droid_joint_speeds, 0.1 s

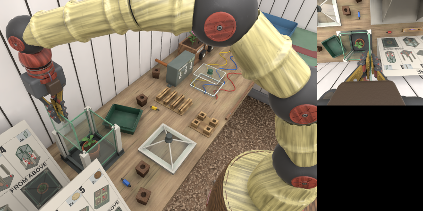R joints -8 23 19 69 0 68 -157, 729 98 316, 1 0 -100, 26 97 0, 2. Torso joints 256. Camera 290 434 879, 23 -65 -72, -92 -38 5

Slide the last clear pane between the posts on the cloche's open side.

[-0.01, 0.01, 0.01, 0.01, 0.00, -0.02, 0.01, 1.00, 0.000]
